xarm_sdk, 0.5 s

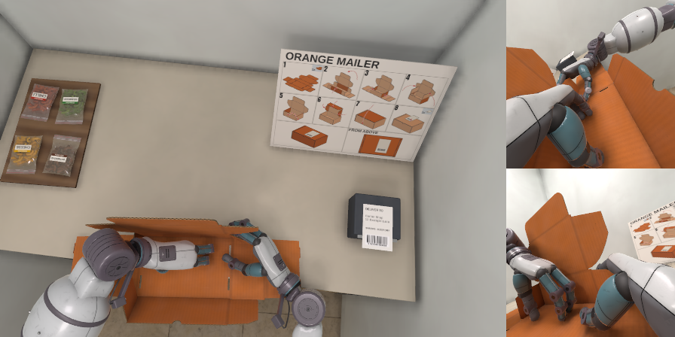R 874 -104 911, 13 89 -43, 88 10 47, 52, tips 23 28 152, 30 102 155, 6 99 154. L 827 5 903, 4 0 -100, -27 96 -1, 77, tips 21 -10 153, 30 -106 155, 6 -108 154. Base. Camera 782 -181 1895, 31 4 -95, 12 -99 0
right.set_servo_cartesian([874.1, -104.3, 910.6, 132.7, -50.5, 136.2])
right.set_gripper_position(374)
right.move_thumb(23.3, 27.6, 152.2)
right.move_index(29.6, 101.6, 154.6)
right.move_middle(5.8, 99.0, 154.1)
left.set_servo_cartesian([827.2, 5.3, 903.0, -179.6, 2.0, -164.2])
left.set_gripper_position(548)
left.move_thumb(21.0, -10.0, 153.2)
left.move_index(29.9, -106.4, 154.9)
left.move_middle(5.8, -107.8, 154.0)
base.move(0.0, 0.0, 0.0)

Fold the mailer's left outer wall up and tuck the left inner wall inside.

right.set_servo_cartesian([874.1, -103.6, 905.6, 132.7, -50.5, 136.3])
right.set_gripper_position(545)
right.move_thumb(18.5, 4.4, 152.9)
right.move_index(29.5, 101.3, 154.6)
right.move_middle(5.8, 102.3, 154.6)
left.set_servo_cartesian([827.9, 6.3, 895.0, -179.1, 1.9, -164.3])
left.set_gripper_position(534)
left.move_thumb(22.0, -12.7, 153.1)
left.move_index(29.8, -104.3, 154.8)
left.move_middle(5.8, -104.0, 154.0)
base.move(0.1, 0.0, 0.0)
